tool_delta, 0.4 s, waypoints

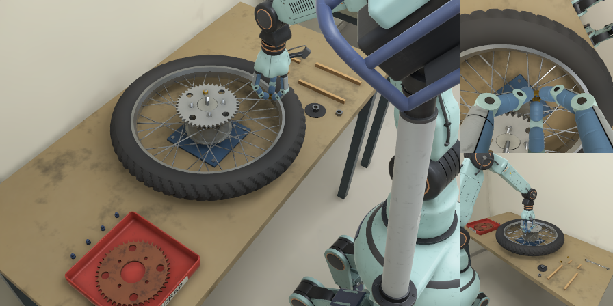R 104 897 998, 1 100 1, -23 1 -97, 10, tips 0 -13 146, 12 6 146, -11 6 146. Base. Camera 1083, -1 75 66, 100 1 0

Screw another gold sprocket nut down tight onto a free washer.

R408537502500498430490t500502499i496498498m504497498 B500500500
